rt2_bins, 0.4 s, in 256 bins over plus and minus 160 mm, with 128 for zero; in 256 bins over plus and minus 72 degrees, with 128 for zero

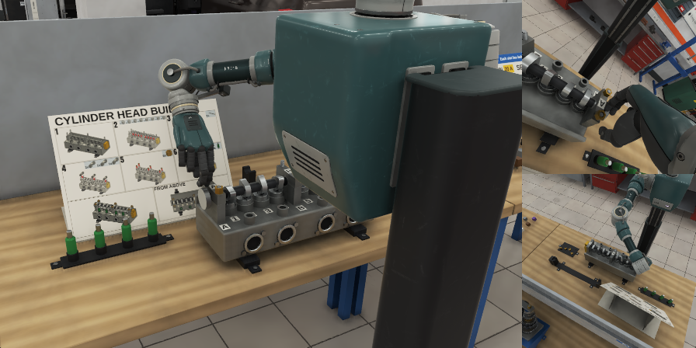R 508 65 175, 0 3 -100, -100 6 0, 31, tips 14 25 124, 20 71 126, 6 70 125, -10 41 65, -21 39 59. Base. Camera -424 443 640, 79 -45 -42, -48 -87 3

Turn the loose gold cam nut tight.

0 126 125 128 128 127 212 179 128 128 128 130 126 127 128 128 128 128 127 128 128 128 128 128 127 127
